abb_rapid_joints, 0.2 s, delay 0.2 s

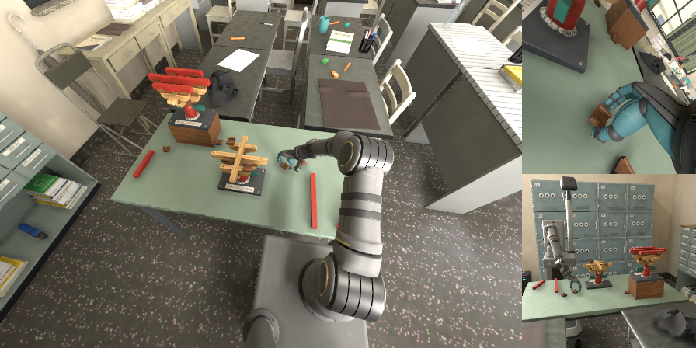R joints 3 57 13 86 53 23 -102, 556 148 26, 0 0 -100, 55 83 0, 48, tips 13 9 104, 18 70 105, 4 70 105. Torso joints 584. Base. Head 10 57. Camera 9 171 763, 54 9 -84, 17 -98 0
MoveAbsJ [3.2,57.4,13.2,86.4,53.3,22.9,-102.0], vmax, fine, tool0;
g_MoveTo 47.6;
Set_thumb [12.7,9.4,103.9];
Set_index [17.9,69.5,105.0];
Set_middle [3.5,69.8,105.3];
Set_torso [583.8];
Set_base [0.0,0.0,0.0];
Set_head [10.0,56.9];

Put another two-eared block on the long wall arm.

MoveAbsJ [3.7,58.6,13.8,85.8,53.5,22.2,-103.0], vmax, fine, tool0;
g_MoveTo 47.7;
Set_thumb [12.9,9.4,103.9];
Set_index [17.9,69.8,105.0];
Set_middle [3.5,69.6,105.3];
Set_base [0.0,-0.1,0.0];
